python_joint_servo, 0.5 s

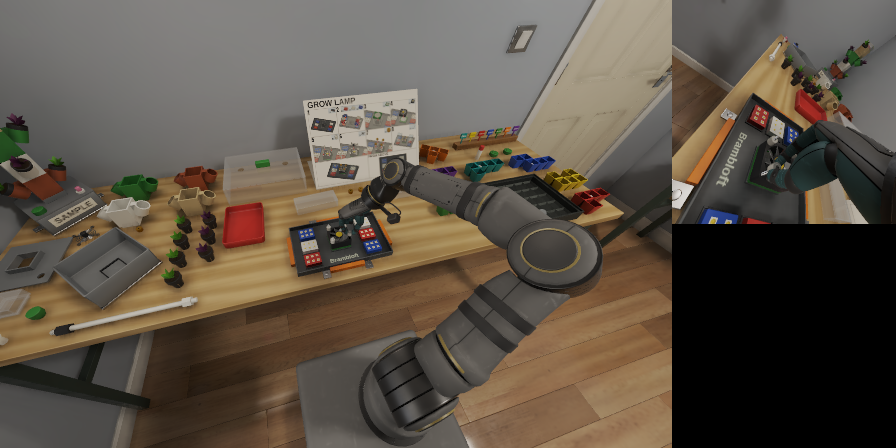R joints 82 46 84 108 -13 55 -70, 441 -20 76, 0 0 -100, 34 94 0, 1, tips 14 30 105, 13 50 105, 5 38 54. Torso joints 453. Base. Camera 16 137 604, 65 -18 -74, -26 -96 0
arm.servo_j([1.440, 0.811, 1.463, 1.882, -0.227, 0.965, -1.214])
arm.gripper.move(0.001)
arm.move_thumb(0.014, 0.030, 0.105)
arm.move_index(0.013, 0.050, 0.105)
arm.move_middle(0.005, 0.038, 0.054)
torso.move(0.453)
base.move(0.000, 0.000, 0.000)

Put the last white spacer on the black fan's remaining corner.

arm.servo_j([1.421, 0.835, 1.419, 1.903, -0.248, 0.922, -1.229])
arm.gripper.move(0.000)
arm.move_thumb(0.014, 0.037, 0.102)
arm.move_index(0.014, 0.043, 0.104)
arm.move_middle(0.005, 0.038, 0.053)
